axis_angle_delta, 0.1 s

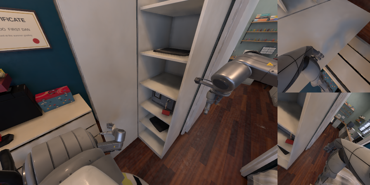R 650 78 1239, 0 0 -100, 100 0 0, 104, tips 9 -10 133, 25 112 135, 7 113 135, -11 113 131. L 265 671 806, -62 75 -23, -77 -53 37, 104, tips 9 10 133, 25 -112 135, 7 -113 135, -12 -113 132. Camera 117 67 1572, 59 60 -54, 71 -70 0

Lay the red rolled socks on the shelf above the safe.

right position: 0.0 0.0 -2.7; rotation: 0.56 -0.81 -0.19 0.1
left position: 0.0 0.0 -2.7; thumb: 0.0 0.0 0.0; middle: 0.0 0.0 0.0; ring: 0.0 0.0 0.0
